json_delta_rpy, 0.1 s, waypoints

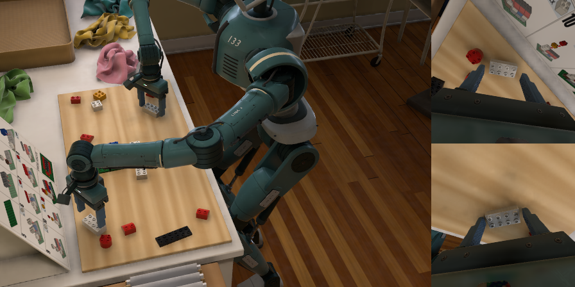R 339 -124 834, 0 -1 -100, 62 -78 1, 77. L 591 340 866, 0 1 -100, 54 -84 -1, 74. Base. Camera 584 1429 2035, -22 -72 -66, -96 27 3

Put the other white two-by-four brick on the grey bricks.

{"right": {"position": {"x": -0.2, "y": 0.0, "z": -1.0}, "rotation": {"roll": -0.1, "pitch": 0.0, "yaw": 0.0}, "grip": 0.45}, "left": {"position": {"x": -0.1, "y": 0.0, "z": -0.1}, "rotation": {"roll": -0.4, "pitch": 0.2, "yaw": 0.6}}, "base": {"forward": 0.6, "left": 0.0, "turn_left": 0.0}}
